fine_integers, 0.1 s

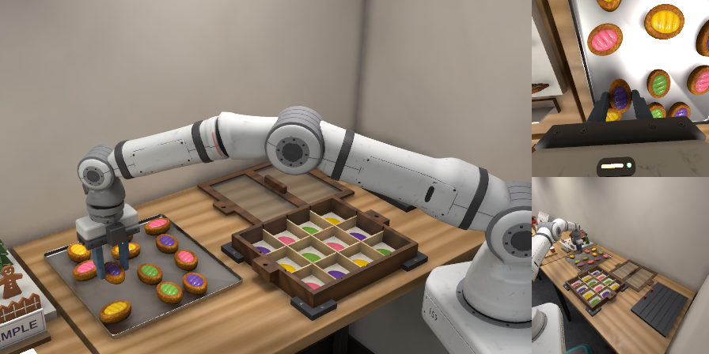R 727 -334 65, 0 0 -100, -93 -37 0, 40. Base. Camera 763 860 869, -25 -85 -46, -96 28 1
72677,-33350,6455,-25945,17683,98,3957,0,0,0

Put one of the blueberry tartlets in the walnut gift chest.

68935,-34014,8623,-25929,17678,64,3731,1,0,4
